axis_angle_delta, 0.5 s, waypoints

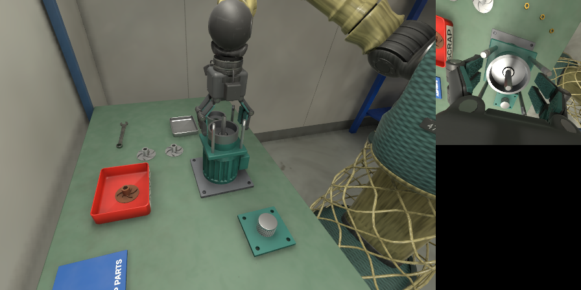R 643 -258 938, 0 0 -100, -99 15 0, 98. Camera 869 151 1234, -37 -70 -61, -90 43 5

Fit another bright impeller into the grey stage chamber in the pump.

position: 1.5 -1.3 8.2; rotation: -0.26 -0.16 0.95 0.6
